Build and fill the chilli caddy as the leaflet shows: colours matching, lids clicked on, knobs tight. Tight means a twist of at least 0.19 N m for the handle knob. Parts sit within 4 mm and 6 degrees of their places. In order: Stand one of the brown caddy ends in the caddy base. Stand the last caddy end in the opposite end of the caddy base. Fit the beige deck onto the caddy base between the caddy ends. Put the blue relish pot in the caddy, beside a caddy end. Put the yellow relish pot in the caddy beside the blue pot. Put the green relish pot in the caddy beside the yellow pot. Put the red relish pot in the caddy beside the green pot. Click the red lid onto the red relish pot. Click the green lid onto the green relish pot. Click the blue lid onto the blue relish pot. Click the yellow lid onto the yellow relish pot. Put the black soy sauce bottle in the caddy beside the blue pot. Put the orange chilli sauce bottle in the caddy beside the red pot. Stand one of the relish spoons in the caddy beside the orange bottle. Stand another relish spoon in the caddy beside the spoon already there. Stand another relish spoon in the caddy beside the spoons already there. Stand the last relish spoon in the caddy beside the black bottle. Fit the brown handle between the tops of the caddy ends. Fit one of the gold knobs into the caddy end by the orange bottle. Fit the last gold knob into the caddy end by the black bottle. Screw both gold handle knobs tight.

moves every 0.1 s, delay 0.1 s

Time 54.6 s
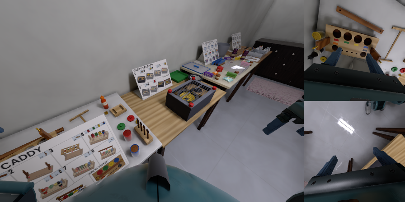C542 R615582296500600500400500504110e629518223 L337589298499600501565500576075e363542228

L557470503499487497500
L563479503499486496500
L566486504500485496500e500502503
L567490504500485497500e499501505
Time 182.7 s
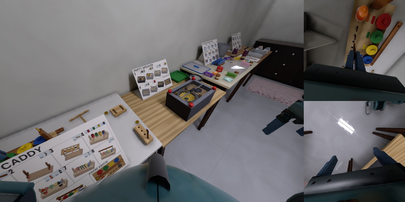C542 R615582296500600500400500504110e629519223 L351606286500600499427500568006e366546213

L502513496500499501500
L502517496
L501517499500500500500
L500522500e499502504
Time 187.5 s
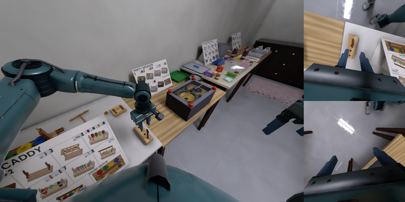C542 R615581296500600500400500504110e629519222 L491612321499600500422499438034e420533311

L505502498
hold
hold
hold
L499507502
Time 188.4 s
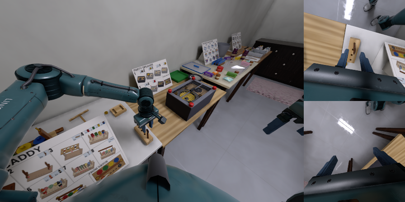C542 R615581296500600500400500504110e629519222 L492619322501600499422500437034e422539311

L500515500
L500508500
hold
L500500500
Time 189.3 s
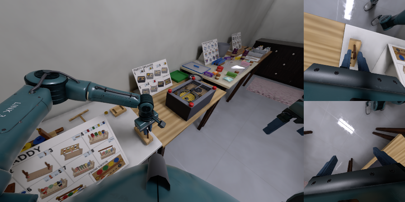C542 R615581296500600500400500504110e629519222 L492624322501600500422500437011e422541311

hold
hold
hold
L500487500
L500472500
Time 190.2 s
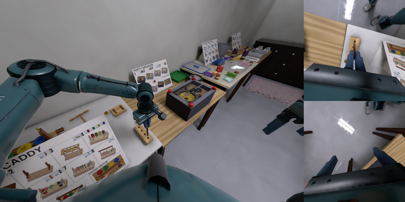C542 R615582296500600500400500504110e629519223 L491608323501600500422501437006e420532310

L460472533500514500500
L450479532500516500500
L443483524500518500500e463494481
L440485515500519501500e461494477
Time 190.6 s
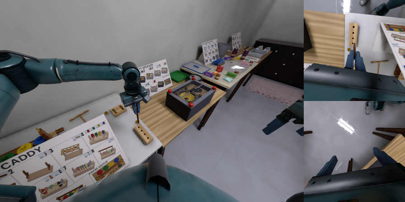C542 R615582296500600500400500504110e629519222 L473594337501600500410501456006e403527303

L438485503500520501500e459495472
L437486494500520501500
L438486485500519500500
L440486479500518500500
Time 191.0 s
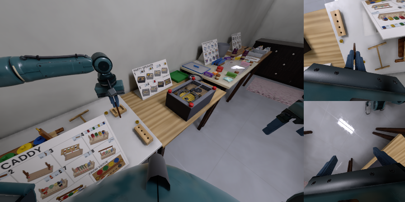C542 R615582296500600500400500504110e629519222 L447588338501600500401501483006e385526289

L442486474500518501500
L444486471499517501500
L445486469499516501500
L445486467499516501500
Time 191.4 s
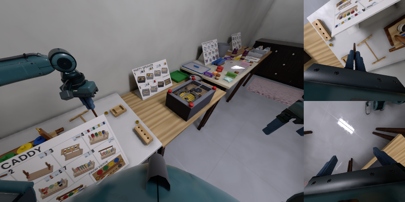C542 R615582296500600500400500504110e629519223 L422582327501600500400501508006e370530268

L446486466500516501500
L447486465500516500500
L446486465499516500500
L446487466499516501500
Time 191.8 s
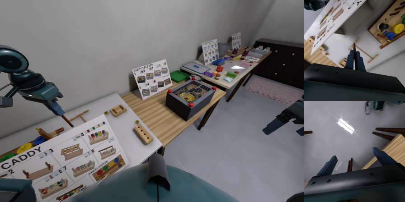C542 R615582296500600500400500504110e629519223 L399576312501600500405501531006e363536245

L445489467500516501500
L443493469500516501500e502521462
L442502471499517501500e503518466
L444513475499517501500e504507468
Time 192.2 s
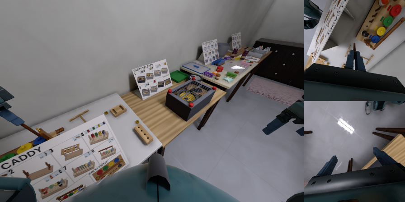C542 R615582296500600500400500504110e629519223 L376572299501600500415501553006e363544228

L453529481499514501500e504497472
L464543489500510501500e504498479
L480555495500506501500e503500486
L492559499e502500492
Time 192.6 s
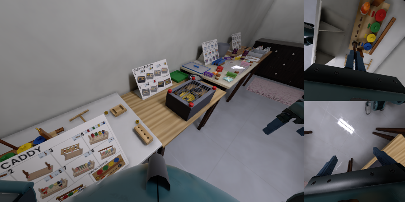C542 R615582296500600500400500504110e629519223 L358586292501600499426501567006e365544218

L499550500e501501496
L500535500
L500519500
hold
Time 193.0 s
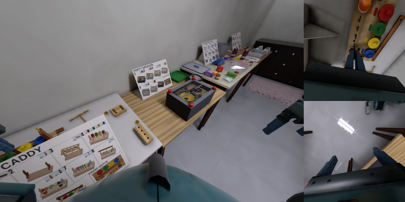C542 R615582296500600500400500504110e629519223 L357605291500600499427501568006e365544217

hold
hold
hold
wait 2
L501507498
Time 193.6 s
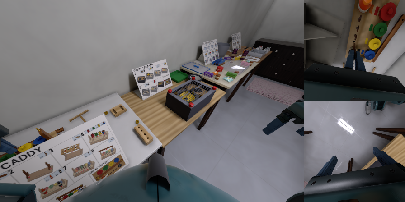C542 R615582296500600500400500504110e629519223 L357605292500600499427501568006e365544217

L501515497500500501500
L501518497
L500518499
L500522500
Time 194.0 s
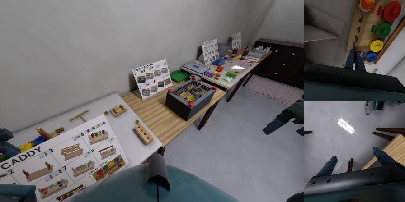C542 R615582296500600500400500504110e629519223 L358612291500600499427500568006e365543218

L500527500
L500528500e499502506
L500524500
L500514501
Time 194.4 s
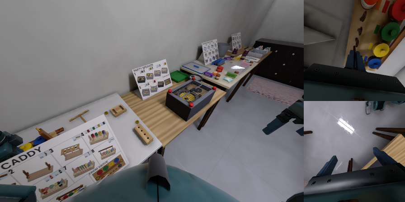C542 R616582296500600500400500504110e629519223 L358623291500600499427500568006e364544220

L500505500
hold
hold
hold
L500501500500500500522
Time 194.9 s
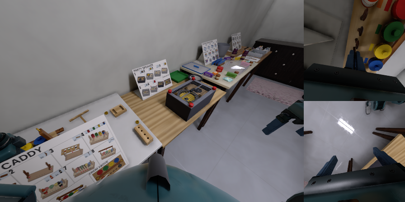C542 R615582296500600500400500504110e629519223 L358625291500600499427500568006e364544221

hold
L500500500
hold
hold
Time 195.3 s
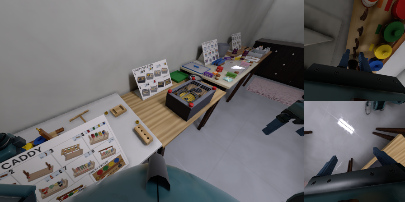C542 R615582296500600500400500504110e629519223 L358625291499600499427500568028e364544221

hold
hold
hold
L500488500500492500500
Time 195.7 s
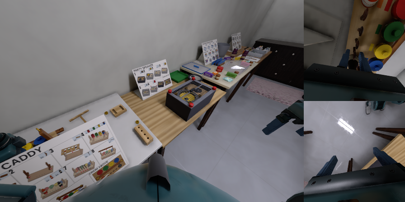C542 R615582296500600500400500504110e629519223 L358625291500600499427500568028e364544221

L500475500500482500500
L499463500500472500500
L499458501500465500528e502504493
L498458502500461500500e501504496
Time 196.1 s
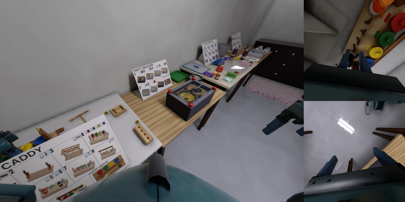C542 R615582296500600500400500504110e629519223 L357611291499600499407500537033e365544217

L495461502500460499500e501504498
L490464501500460499500
L485468502500460500500
L480473501499460500500
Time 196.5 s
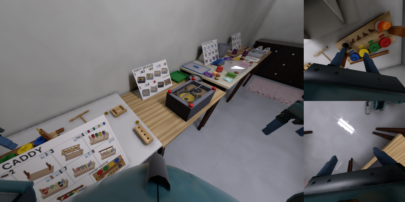C542 R615583296500600500400500504110e629519223 L353596292500600500402500479056e365545218

L477475501500460500500
L473479500500459500500e498500508
L470484498500460500500e498501509
L467491496500460500500e498500509
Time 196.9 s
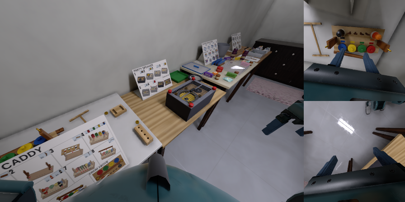C542 R615582296500600500400500504110e629519223 L342586291500600500431500428056e364544221

L466497494500460500500
L466507491500460500500
L467516489500460501500
L470524487500460501500
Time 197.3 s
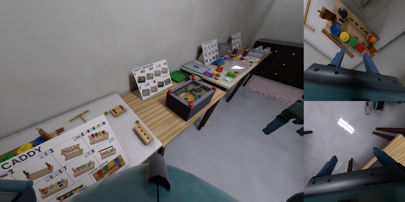C542 R615582296500600500400500504110e629519223 L328588288500600500483500401056e364543223

L473529486500462501500
L477528486500470500500e501504499
L483522490500479500500
L490512495500489501500
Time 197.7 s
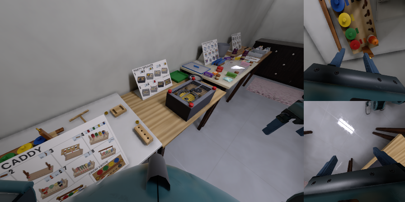C542 R615582296500600500400500504110e629519223 L318599283501600500528500404056e364544223

L497504498500496501500
hold
hold
B500500499
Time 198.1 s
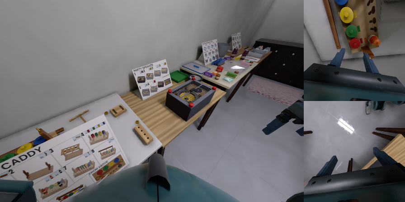C542 R615582296500600500400500504110e629519223 L317600282500600500531500405056e364544223

B497502491
B492505475
B487509457
B484512443
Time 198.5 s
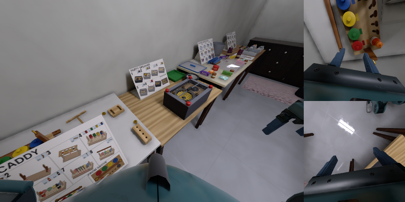C542 R615582296500600500400500504110e629519222 L317600282500600500531500405056e364544223

B482514436
B481514435
B482512440
B486510451
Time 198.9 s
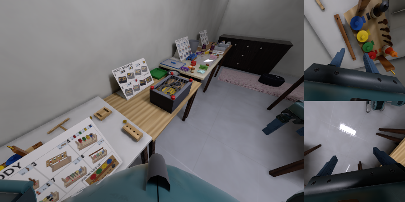C542 R616582296500600500400500504110e629519223 L317600283500600500531500405056e364544223

B491507467
B496503485
hold
hold
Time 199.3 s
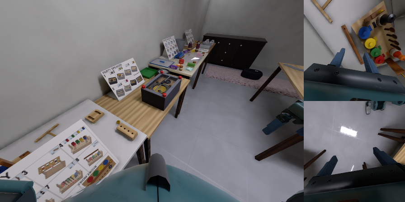C542 R615582296500600500400500504110e629519222 L317600282500600500531500405056e364544223

hold
hold
hold
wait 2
R500505500e500505500 L500505500e500505500
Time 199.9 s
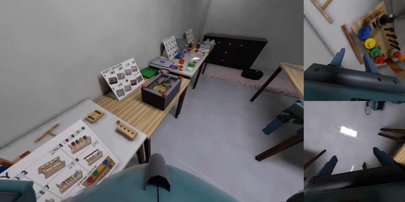C542 R615582296500600500400500504110e629519223 L317600282500600500531500405056e364544223

R500512500e500513500 L500513500e500513500
R500520500e500520500 L500520500e500519500
R500522500e500522500 L500522500e500522500
R500520500e500521500 L500519500e500521500
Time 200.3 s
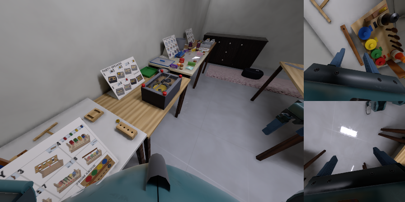C542 R615582296500600500400500504110e629519223 L317601282500600500531500405056e364544223

R500513500e500514500 L500513500e500515500
hold
hold
hold
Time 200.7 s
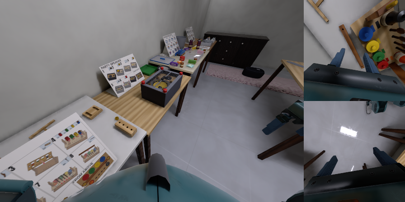C542 R615582296500600500400500504110e629519223 L317600282500600500531500405056e364544223

hold
hold
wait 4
L497505499500494500500
L493511499500487500500
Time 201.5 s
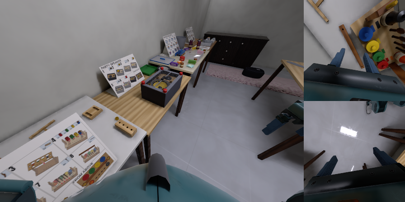C542 R615582296500600500400500504110e629519223 L317601282500600500532500405056e364544223

L488519498500479500500
L485525498500473500500
L484527497500470500500
L485526497500470500500
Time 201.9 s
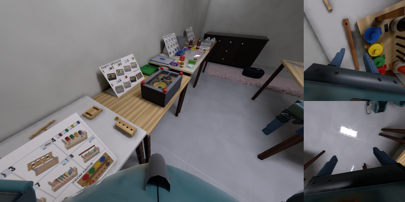C542 R615582296500600500400500504110e629519223 L313608282500600500556500417056e363544227

L487520497500476501500
L491513498500484501500
L496506500500492500500
L499502500
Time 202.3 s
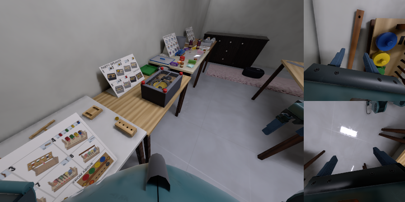C542 R615582296500600500400500504110e629519223 L308617281500600499582500443056e363542234

hold
hold
hold
L500510501
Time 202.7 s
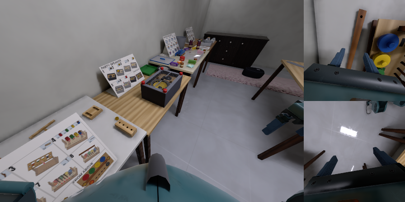C542 R615582296500600500400500504110e629519223 L307617281500600499583499444056e363542234

L500521501
L500528500
L499529500501501501500
L499529500
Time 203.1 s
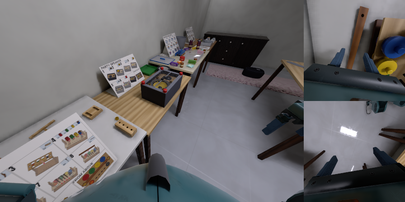C542 R615582296500600500400500504110e629519223 L308628281500600500582500443056e363541241

L500527500e503505524
Re501502500 L499523501e503510519
L499518501
L500512500
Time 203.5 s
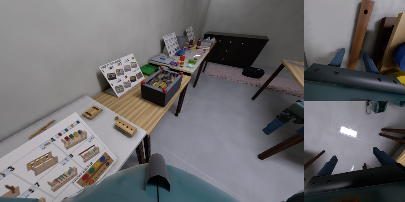C542 R615582296500600500400500504110e629519223 L307637281500600500582500443056e364544249

hold
hold
L500500499500500500460
L500500499500500500460
